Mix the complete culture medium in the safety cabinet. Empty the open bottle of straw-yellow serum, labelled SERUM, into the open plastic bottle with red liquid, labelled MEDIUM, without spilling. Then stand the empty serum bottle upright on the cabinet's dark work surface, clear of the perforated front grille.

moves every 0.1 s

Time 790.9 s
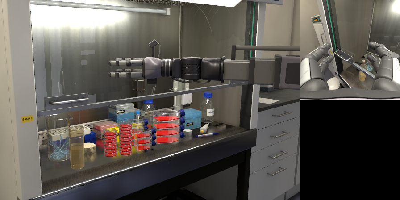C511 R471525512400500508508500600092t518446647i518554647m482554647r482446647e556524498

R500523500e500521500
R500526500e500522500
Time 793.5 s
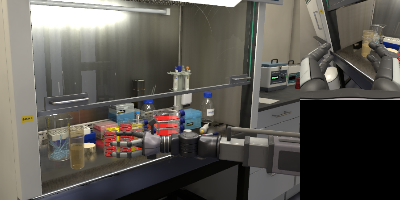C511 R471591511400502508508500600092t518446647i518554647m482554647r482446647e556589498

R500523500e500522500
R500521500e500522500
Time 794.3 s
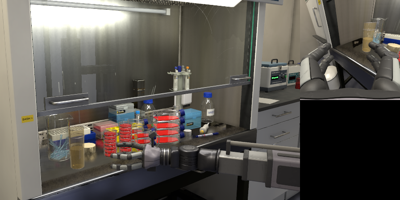C511 R471600512400500508508500600092t518446647i518554647m482554647r482446647e556600498

R493501510
R487501519500501500500
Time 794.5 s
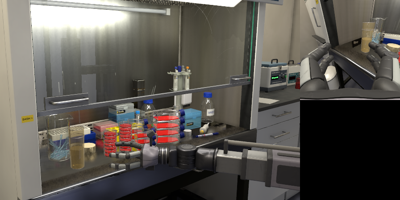C511 R469601515400500508508500600092t518446647i518554647m482554647r482446647e554600500

R481501526
R475501534500502500500
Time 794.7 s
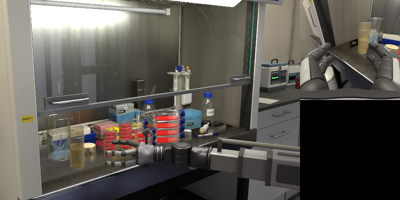C511 R466601519400501509509500600092t518446647i518554647m482554647r482446647e550600505

R472500539
R473500537
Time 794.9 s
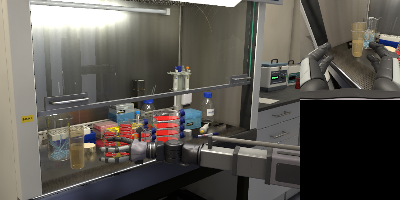C511 R458601530401501510510500599092t518446647i518554647m482554647r482446647e544600512

R479500530500501500500
R486500520
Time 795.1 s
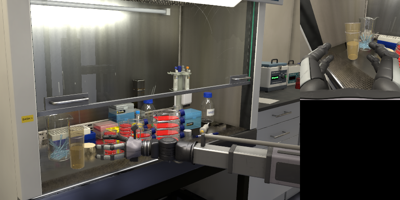C511 R455601535401501511511500599092t518446647i518554647m482554647r482446647e539600518

R491500514500501500500
R496500507
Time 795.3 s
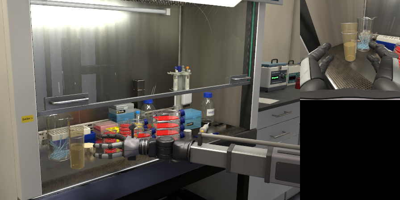C511 R453601538401501511511500599092t518446647i518554647m482554647r482446647e537600520

hold
hold
R494500500t500504500i500498500m500498500r500502500
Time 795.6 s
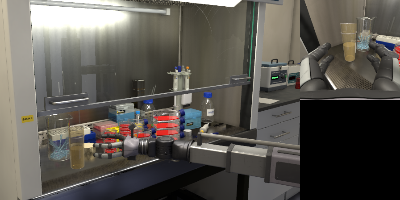C511 R453601538401501511511500599092t518446647i518554647m482554647r482446647e536600521

R486500501t500507500i500496500m500496500r500504500
R473501502t500505500
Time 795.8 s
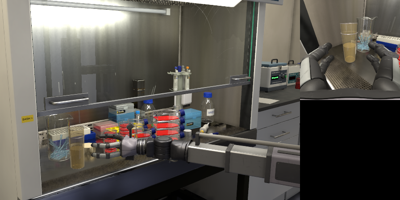C511 R450601539401501512512500599087t518449647i518552647m482552647r482448647e533600521

R464501503i500496500m500496500r500504500
R461500503i500496500m500496500r500504500
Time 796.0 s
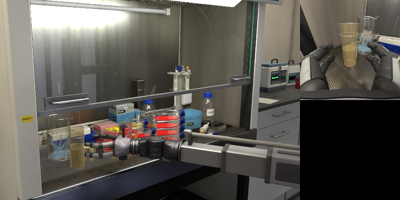C511 R442601539401501512512500599083t518451647i518550647m482550647r482450647e526600522

R466500503t500501500i500496500m500496500r500504500
R475500502t500502500i500496500m500496500r500504500
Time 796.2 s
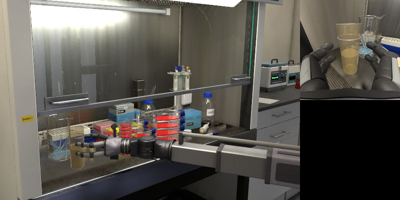C511 R434601540401501512512500599080t518452647i518548647m482548647r482452647e518600523

R484500502t500503500i500496500m500496500r500504500
R493500501t500503500i500496500m500496500r500504500
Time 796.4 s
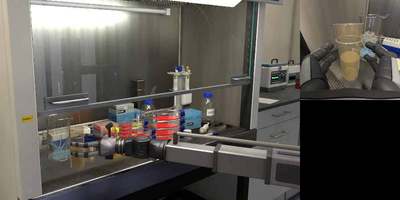C511 R430601540401501512512500599076t518453647i518545647m482545647r482455647e515600524

Rt500503500i500495500m500495500r500504500
R500500500i500495500m500495500r500505500
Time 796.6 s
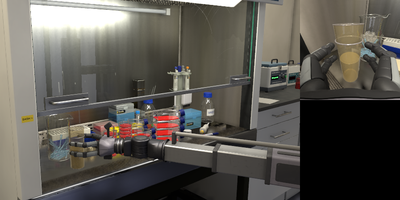C511 R430601540401501512512500599072t518455647i518543647m482543647r482457647e514600524

Rt500503500i500495500m500495500r500505500
Rt500504500i500495500m500495500r500505500
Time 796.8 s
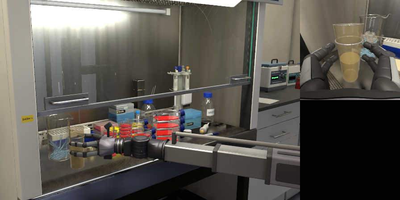C511 R430601540401501512512500599069t518456647i518541647m482541647r482459647e514600524

Rt500504500i500495500m500495500r500505500
Rt500505500i500495500m500495500r500505500
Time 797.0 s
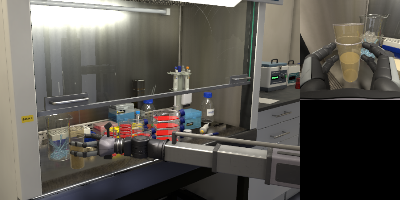C511 R430601541401501512512500599062t518459647i518537647m482537647r482463647e514600524

Rt500505500i500495500m500495500r500505500
Rt500505500i500495500m500495500r500505500
